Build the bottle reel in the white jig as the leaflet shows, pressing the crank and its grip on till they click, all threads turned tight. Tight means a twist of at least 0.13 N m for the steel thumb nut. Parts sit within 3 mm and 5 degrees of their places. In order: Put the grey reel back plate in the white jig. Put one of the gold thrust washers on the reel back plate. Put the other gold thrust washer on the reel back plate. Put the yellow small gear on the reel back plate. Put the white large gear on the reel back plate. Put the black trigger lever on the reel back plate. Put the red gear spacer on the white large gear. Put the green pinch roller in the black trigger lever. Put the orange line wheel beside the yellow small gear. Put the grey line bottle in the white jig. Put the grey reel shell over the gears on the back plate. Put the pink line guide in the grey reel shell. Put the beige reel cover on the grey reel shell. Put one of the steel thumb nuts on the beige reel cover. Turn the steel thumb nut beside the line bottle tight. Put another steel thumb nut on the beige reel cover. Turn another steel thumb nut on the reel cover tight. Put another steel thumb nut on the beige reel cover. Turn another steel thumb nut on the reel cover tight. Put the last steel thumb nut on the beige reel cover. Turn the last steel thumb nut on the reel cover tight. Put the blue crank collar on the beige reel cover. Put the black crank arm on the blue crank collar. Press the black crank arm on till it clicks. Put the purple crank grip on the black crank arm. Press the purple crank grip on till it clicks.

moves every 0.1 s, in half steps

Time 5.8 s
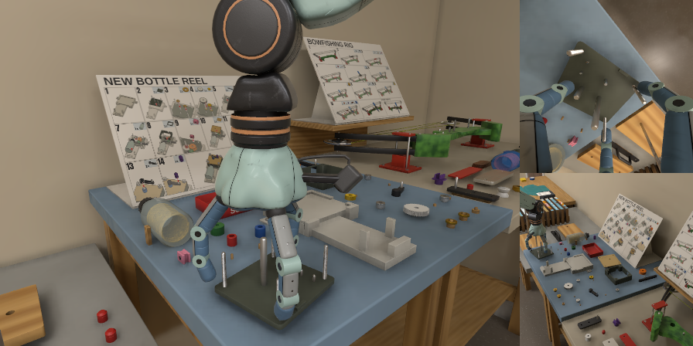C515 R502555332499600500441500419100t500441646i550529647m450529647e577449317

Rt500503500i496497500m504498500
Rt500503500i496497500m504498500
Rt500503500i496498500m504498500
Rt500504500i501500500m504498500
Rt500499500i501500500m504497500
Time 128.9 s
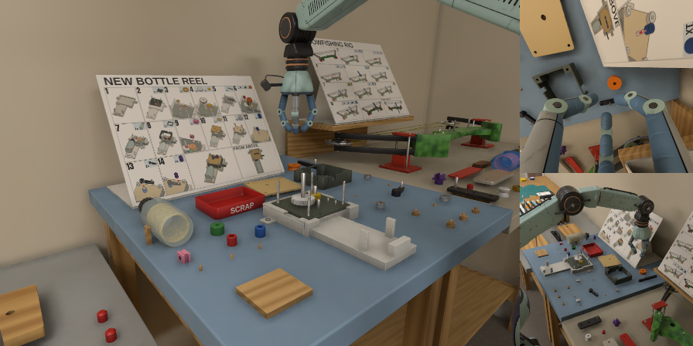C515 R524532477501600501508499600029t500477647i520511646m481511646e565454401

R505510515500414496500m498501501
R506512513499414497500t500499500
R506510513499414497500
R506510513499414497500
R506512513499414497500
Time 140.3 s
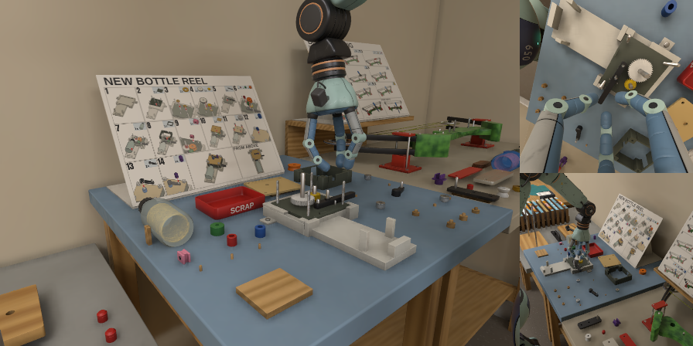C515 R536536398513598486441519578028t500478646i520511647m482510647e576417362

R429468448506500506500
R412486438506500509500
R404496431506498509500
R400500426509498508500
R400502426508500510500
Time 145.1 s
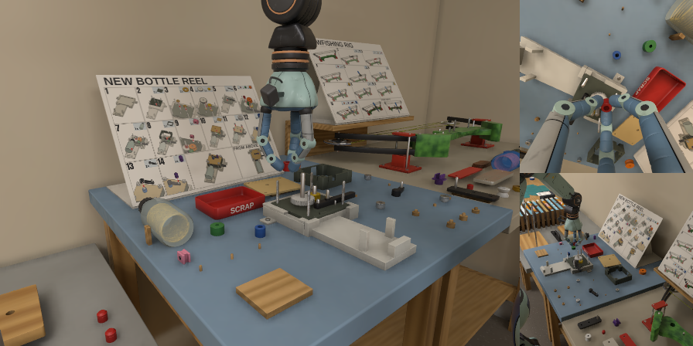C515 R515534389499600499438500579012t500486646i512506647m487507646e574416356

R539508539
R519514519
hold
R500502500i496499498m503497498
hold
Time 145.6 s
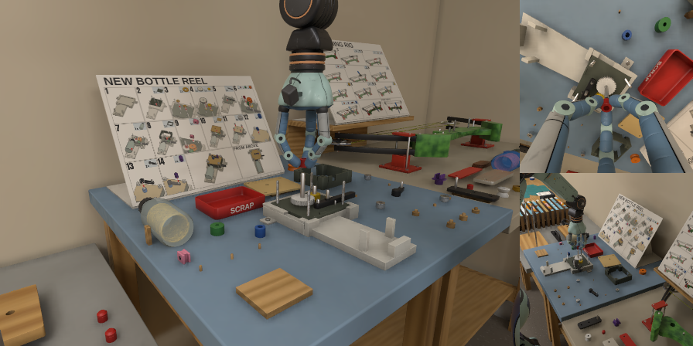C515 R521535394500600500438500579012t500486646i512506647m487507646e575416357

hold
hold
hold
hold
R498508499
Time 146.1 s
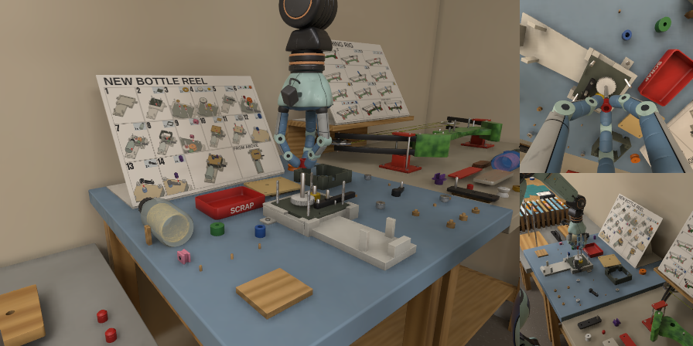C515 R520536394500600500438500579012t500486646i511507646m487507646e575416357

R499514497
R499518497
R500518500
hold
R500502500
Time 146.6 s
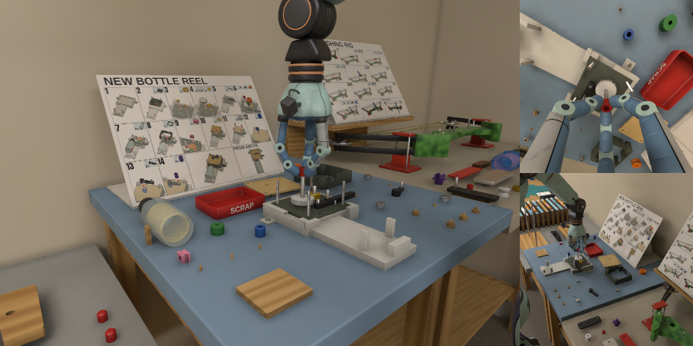C515 R520539394500600500438500579012t500486646i511507646m487507646e573417359

hold
hold
R500522500
R500542500
R500548500
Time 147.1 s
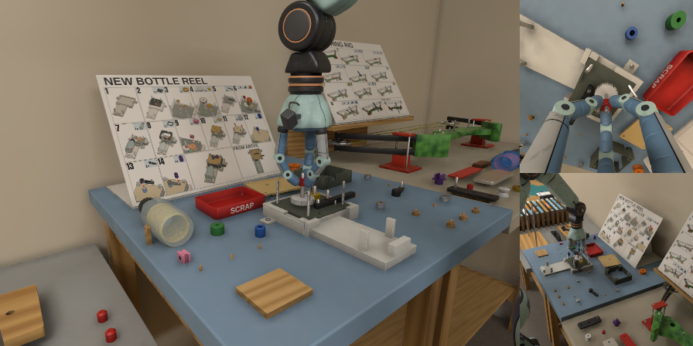C515 R520545394500600500438500579012t500486646i511507646m487507646e571419360

R500544500
R500528500500500500500
hold
Ri497497498m504499498
hold
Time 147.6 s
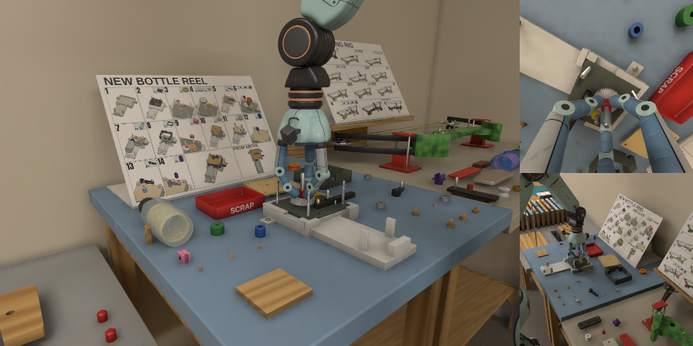C515 R520550394500600500438500579012t500487646i511506646m487507646e567421363

Rt500502499i498498499m503499499
Rt500501500i499500500m501499500
Rt500499500i501501500m499500500
Rt500497500i502502500m497501500
Rt500496500i503502500m496501500
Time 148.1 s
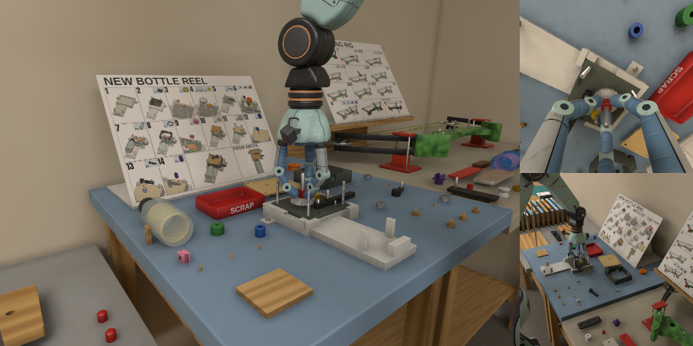C515 R520550394500600500438500579015t500485646i513507646m486508646e568421363

Rm497501500
hold
Rt500498500
Ri501501500
Ri501501500
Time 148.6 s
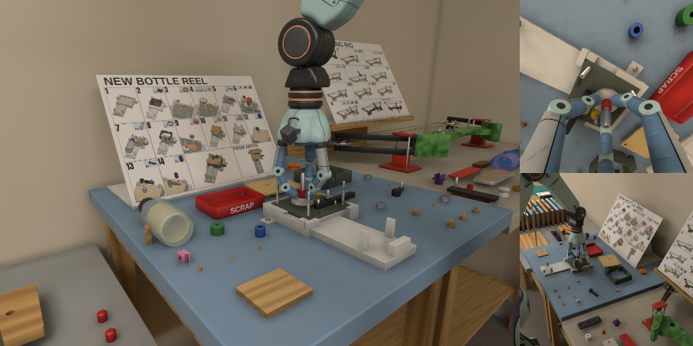C515 R520550394500600500438500579020t500482646i515509646m483509646e567421363

hold
hold
R500474500t500493500i507504500m492505500
R500446500m491506500
R501432498m495504500
R492434495500498500500
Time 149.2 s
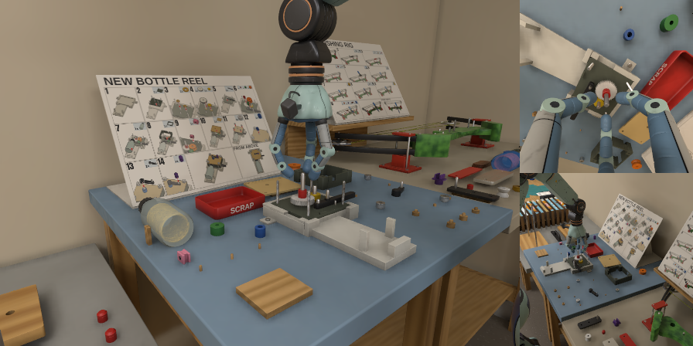C515 R520538394500600500438500578035t500475646i521513646m477513646e573417359

R460456482503494499500
R426484468504490500500
R402506457506488501500
R392518454508486503500
R390524450510486504500
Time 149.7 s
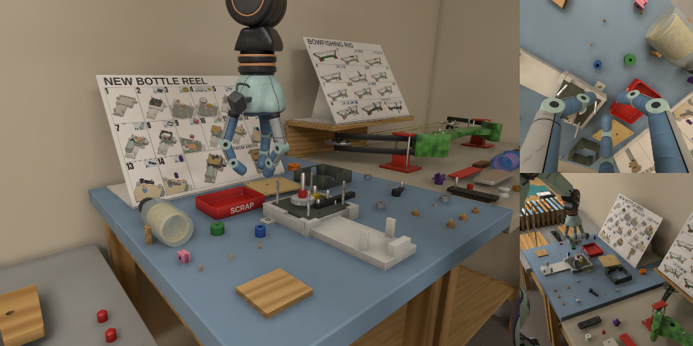C515 R497537384499600506430495571035t500475646i522513646m477513646e564420356

R398528453508486503500
R427538466505490503500
R457546482503494502500
R483530494
R495510497
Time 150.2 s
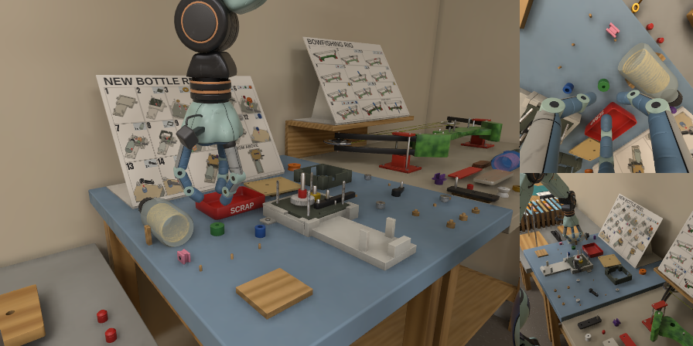C515 R482545378498600510425492566035t500475646i522513646m477513646e550429354

hold
hold
hold
hold
hold
R502518501492486497500
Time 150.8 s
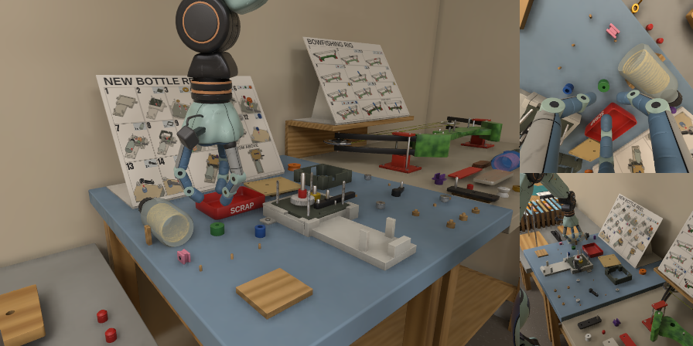C515 R483546377498600509425492565035t500475646i522513646m477513646e550429354

R503538499484472495500
R503550499487474494500
R502550501492486497500
R500542500496494500500
R500530500
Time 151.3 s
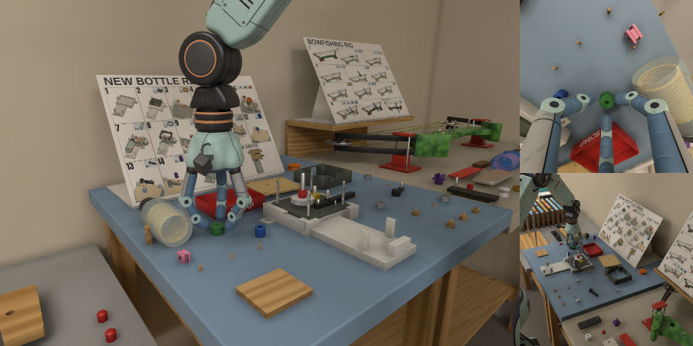C515 R483557377500600500415500553034t500475646i519512646m477513646e545435359

R499520497i504501501
Ri505502502
Ri507503502
Ri507504502
Ri508505502
Ri509505502
Rt500504500i499500501m503498500
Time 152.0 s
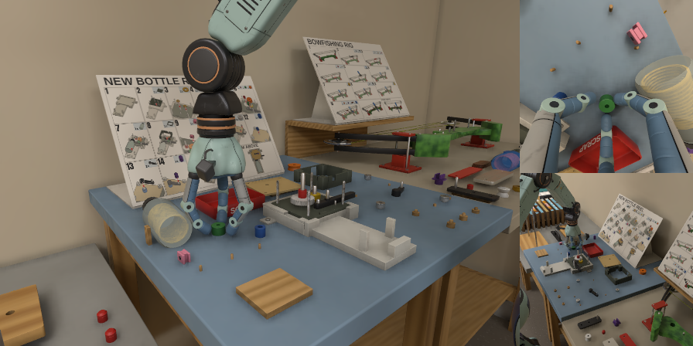C515 R484559377499600499415500553033t500475646i519510646m477513646e544436359

Ri498499501
Rm504498501
Rt500504500i497498500m504498500
Ri497498500m504498500
Rt500504501i497498501m505497500
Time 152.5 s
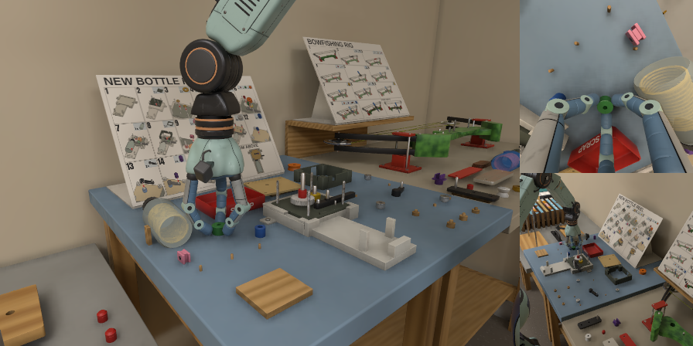C515 R483559377500600499415500553022t500480646i515508646m482511647e544436359

Rt500504500i499499500
Rt500499500i501501500m502499500
Rt500503498i495497497m504497497
hold
Rt500504499
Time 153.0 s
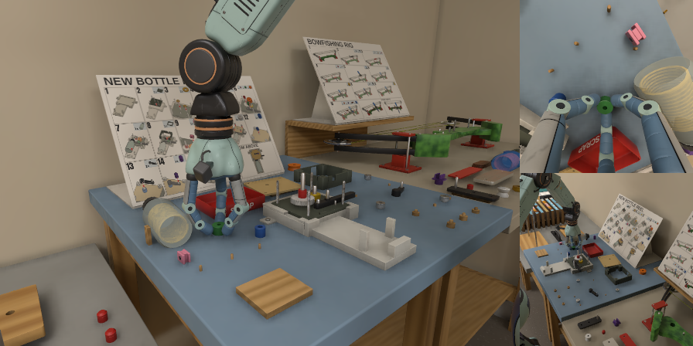C515 R483559377500600500415500553019t500481646i514508646m484509646e544436359

Rt500504499m503498499
hold
Rm504498499
hold
R500486500
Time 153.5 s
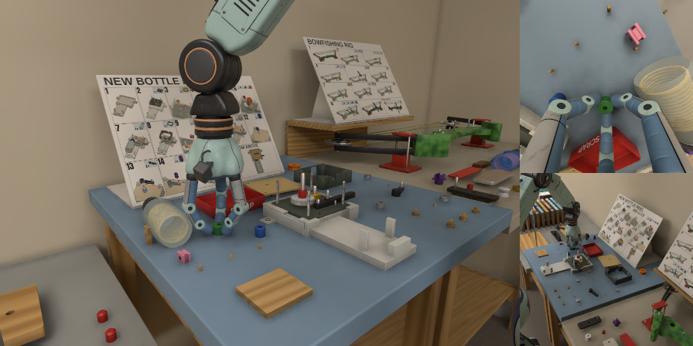C515 R483559377500600500415500553019t500481647i513508646m484509647e544436359

R500464500
R500444500
R502436501
R508434503
R517436503500502500500
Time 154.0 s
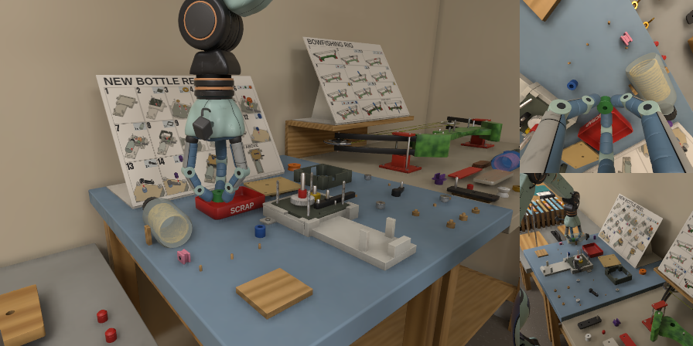C515 R484543377500600500415500553019t500481647i513508646m484509647e550429357

R536444511501504498500i497496498
R558454520501506498500
R580468527501508498500
R598484533498510499500
R605496535499510497500
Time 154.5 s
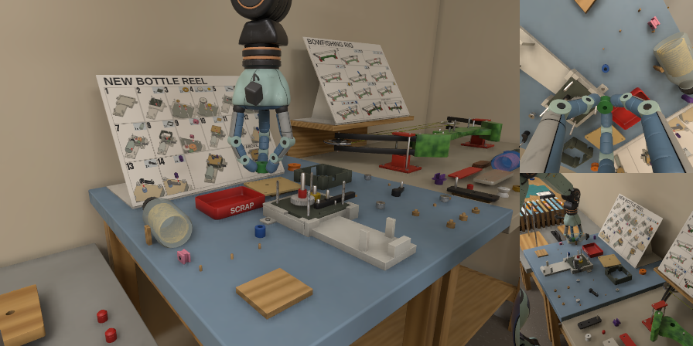C515 R505534384500600500419500559019t500481647i514507646m484509647e566419355

R607500536501510498500
R604506537501512498500
R601516535501512498500
R580530527499508497500
R544544516499504497500
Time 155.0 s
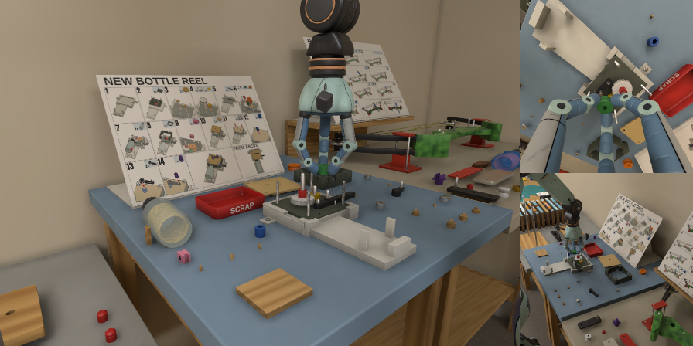C515 R530539392500600500425500566019t500481647i514507646m484509647e579414355

R516542508
R503520502
hold
hold
hold
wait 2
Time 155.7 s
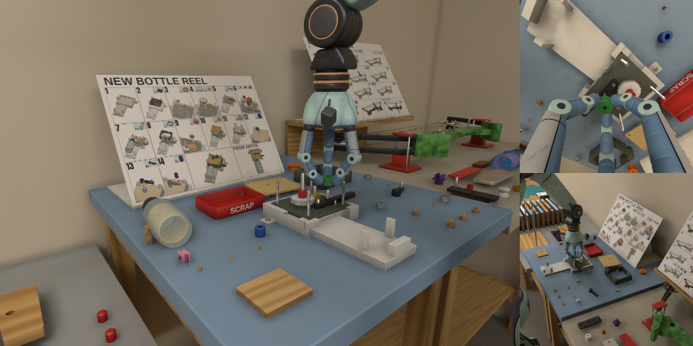C515 R531543393501600500425501566019t500481647i514507646m484509647e577415358

Rt500504498i497498499m503497498
hold
hold
R500508500
R502516501502500501500
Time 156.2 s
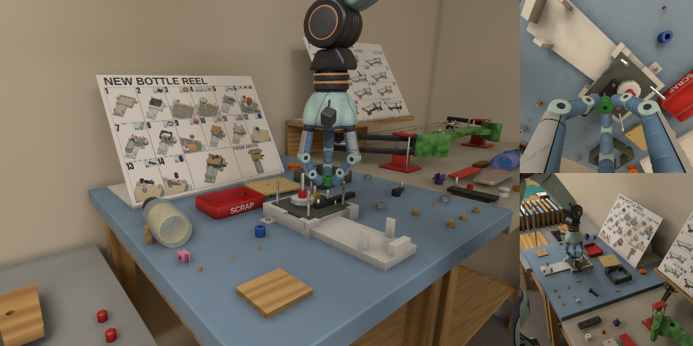C515 R531544393501600500425501566019t500481646i514508647m484509646e577416358

R502518501
R500516500
R500510500
hold
hold
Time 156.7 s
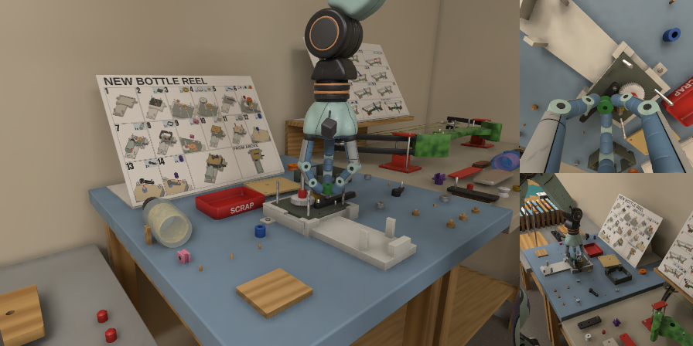C515 R531547393501600501425500566019t500481646i514508647m484509646e575417359

R500510500i496497498m503498499
R500520500
R500514500
R500504500
hold
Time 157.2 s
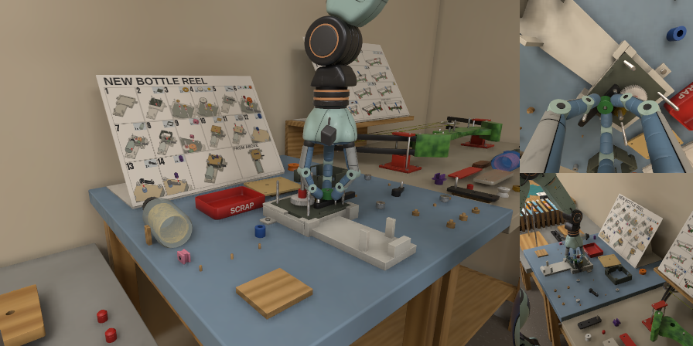C515 R531550393501600501425500566019t500482646i514508646m484509647e573418361

hold
Rt500503499i497497499m502498499
Rt500501500i499499500m501499500
Rt500499500i501501500m499501500
Rt500497500i503502500m497502500
Rt500496500i504502500m496502500
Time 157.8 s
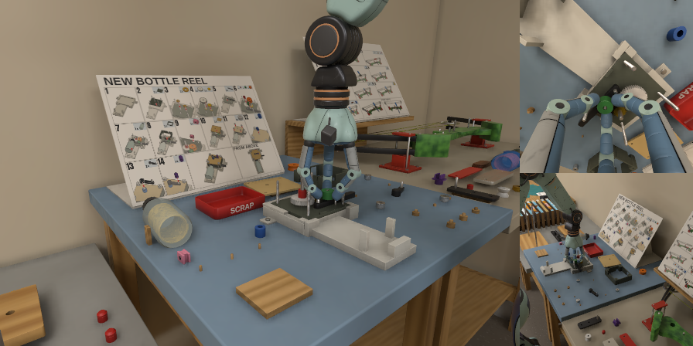C515 R531550393501600501425500566023t500479647i515509647m482511647e573418361

hold
Rt500499500i504502500m499501500
hold
hold
hold
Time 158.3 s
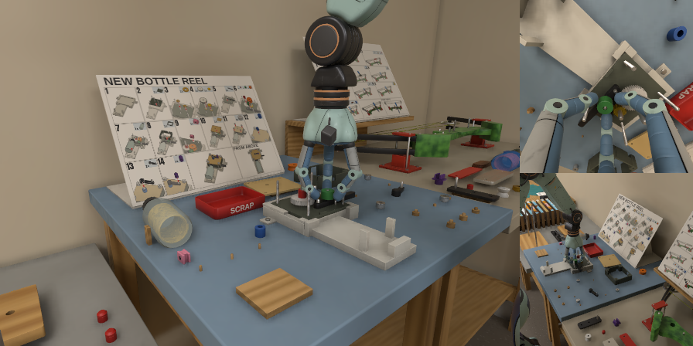C515 R531550393501600501425500566029t500477647i520511647m480512647e573418361

R500472500t500490500i509505500m491505500
R500444500
R501432503500502500500t500491500m492504500
R499430509
R497432524500506500500
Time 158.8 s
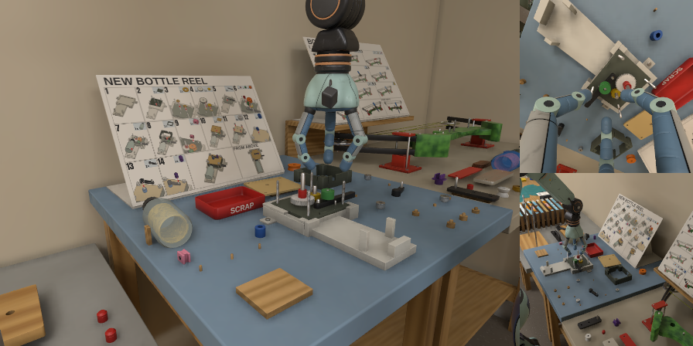C515 R531534394500600501426500567049t500467647i528516647m472517647e581413355

R496438545500510500500
R494456574498516499500
R491474601500522500500
R491490617500526500500
R489498623500528500500
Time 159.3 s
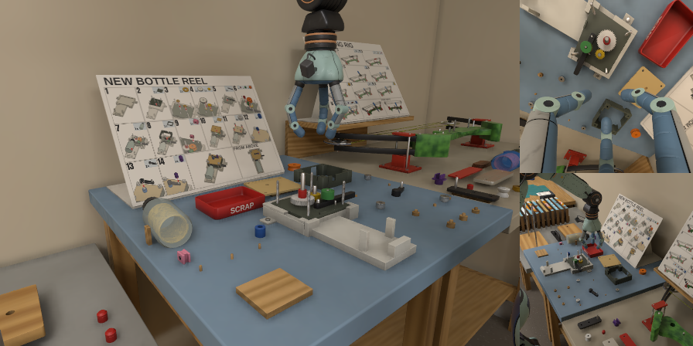C515 R529525419500600500441501580050t500467647i528516647m471517647e579416362

R491500624502528501500
R490500626503528499500
R490500626503528499500
R488500625502528501500
R488500625502528501500
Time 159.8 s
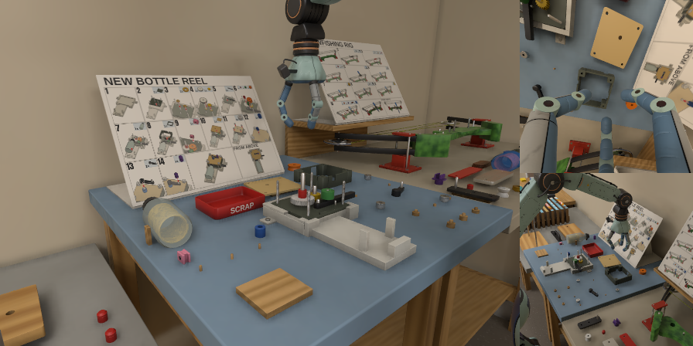C515 R526525450500600500462501592050t500467647i528516647m471517647e571431383

R489504623502528501500
R490516621502526501500
R491532612503524499500
R492558580504518500500
R494576543503510502500
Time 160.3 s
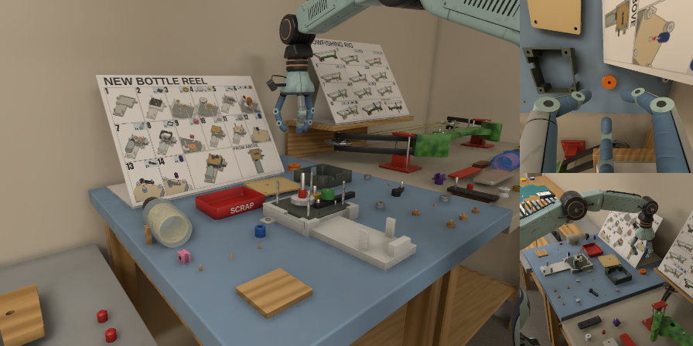C515 R524535481500600500485500599050t500467647i528516647m471517647e565459404

R496574518502504501500
R499560506
R499534502
R498512499
hold
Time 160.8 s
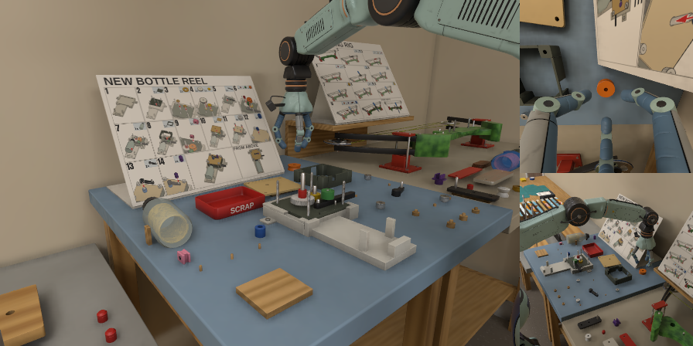C515 R524545483500600500486500599050t500467647i528516647m471517647e564466407

hold
hold
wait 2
R502520501
R502542501
R500552500
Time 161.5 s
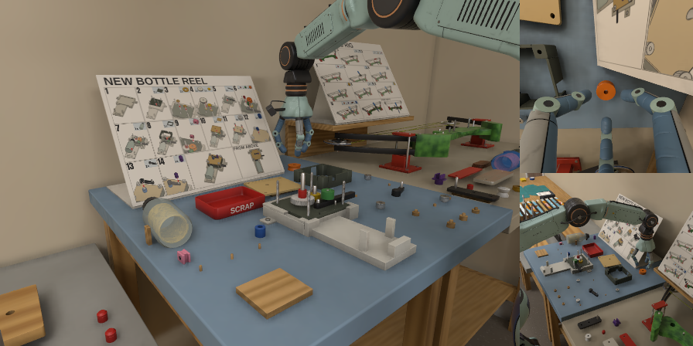C515 R524550483500600500486500599050t500467647i528516647m471517647e564467408

R500548500
R500542500
R500530500
R500518500
hold
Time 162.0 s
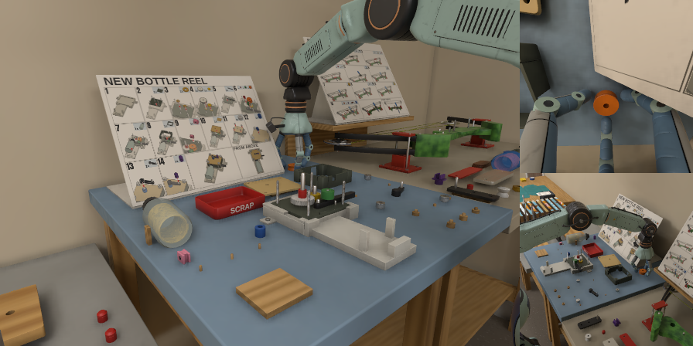C515 R524560483500600500486500599050t500467647i528516647m471517647e563471409

hold
hold
Rt500505500i495497500m505497500
hold
Rt500505500
Rt500505500i495497500m505497500
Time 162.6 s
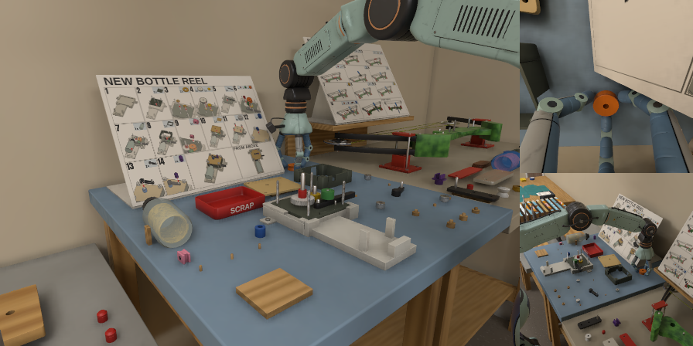C515 R524560483500600500486500599040t500472647i524514647m476514647e563471409

Rt500505500i495497500m505497500
Rt500505500i495497500m505497500
Rt500501500i499500500m502499500
Rt500504499i495497498m505497498
Rt500504498
hold
